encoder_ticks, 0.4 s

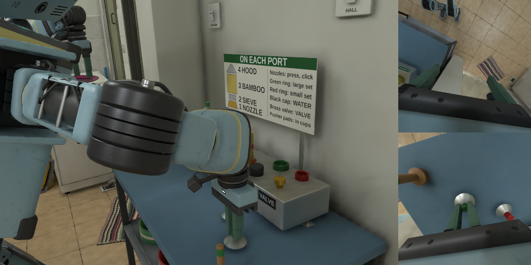R joints 98 91 -97 117 -101 69 -138, 344 -482 37, 0 -1 -100, 24 97 -1, 14. L joints 141 66 -84 124 -64 108 -117, 362 300 347, 0 1 -100, 0 100 1, 110. Torso joints 421. Base. Camera -90 -898 463, 61 73 -30, 75 -66 -7
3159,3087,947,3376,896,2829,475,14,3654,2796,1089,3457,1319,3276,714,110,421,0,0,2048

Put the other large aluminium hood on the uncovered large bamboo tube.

3170,3094,966,3387,908,2856,474,0,3654,2796,1089,3457,1319,3276,714,110,421,0,0,2048
